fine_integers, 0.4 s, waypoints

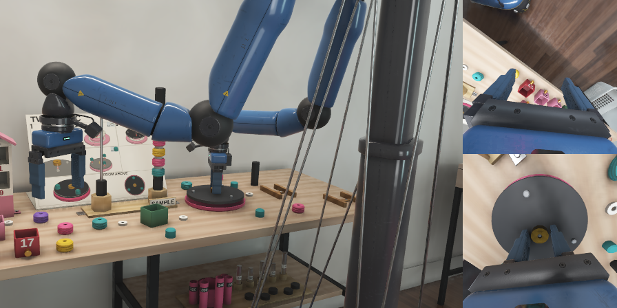R 468 -208 810, 0 0 -100, 64 -77 0, 43. L 449 453 960, 0 0 -100, 0 100 0, 94. Base. Camera -376 1167 1273, 49 -85 -21, -86 -51 6
46835,-20759,81012,29560,10608,49,4289,44930,45349,95954,0,-31407,0,9400,0,0,0

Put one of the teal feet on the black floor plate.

46823,-20759,81479,29597,10529,38,4300,44907,45356,95952,0,-31413,0,9400,-11,-9,-1
